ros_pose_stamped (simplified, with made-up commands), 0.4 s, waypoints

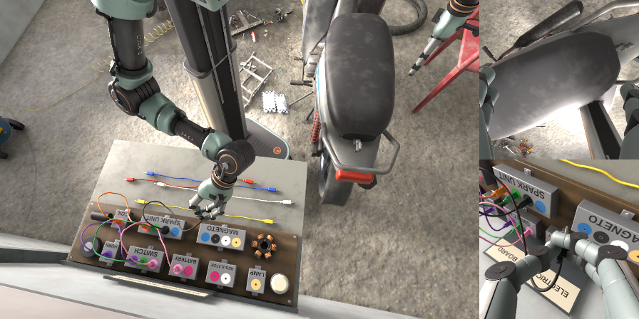R 275 -452 138, -14 -61 -78, 63 55 -55, 0, tips 0 -6 144, 12 0 144, -12 14 148. L 502 326 221, 0 0 -100, 0 -100 0, 126, tips 0 75 145, 12 -74 147, -12 -74 147. Base. Camera 501 -447 844, -32 24 -91, 76 64 -10
right_pose: {position: {x: 0.2749, y: -0.4524, z: 0.1383}, orientation: {x: 0.343, y: 0.879, z: -0.329, w: 0.048}}
right_gripper: {position: 0.0000}
right_thumb: {thumb_x: 0.0000, thumb_y: -0.0064, thumb_z: 0.1443}
right_index: {index_x: 0.0115, index_y: 0.0002, index_z: 0.1436}
right_middle: {middle_x: -0.0115, middle_y: 0.0137, middle_z: 0.1475}
left_pose: {position: {x: 0.5019, y: 0.3260, z: 0.2207}, orientation: {x: 1.000, y: 0.000, z: -0.001, w: 0.000}}
left_gripper: {position: 0.1261}
left_thumb: {thumb_x: 0.0000, thumb_y: 0.0751, thumb_z: 0.1454}
left_index: {index_x: 0.0115, index_y: -0.0741, index_z: 0.1465}
left_middle: {middle_x: -0.0115, middle_y: -0.0741, middle_z: 0.1465}
base: {forward: 0.0000, left: 0.0000, turn_left: 0.000}

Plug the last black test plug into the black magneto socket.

right_pose: {position: {x: 0.3263, y: -0.4665, z: 0.0983}, orientation: {x: 0.528, y: 0.776, z: -0.296, w: 0.176}}
right_thumb: {thumb_x: 0.0000, thumb_y: 0.0130, thumb_z: 0.1331}
right_index: {index_x: 0.0115, index_y: -0.0108, index_z: 0.1378}
right_middle: {middle_x: -0.0115, middle_y: -0.0103, middle_z: 0.1360}
left_pose: {position: {x: 0.5019, y: 0.3256, z: 0.2207}, orientation: {x: 1.000, y: 0.000, z: -0.001, w: 0.000}}
base: {forward: -0.0001, left: 0.0001, turn_left: 0.000}
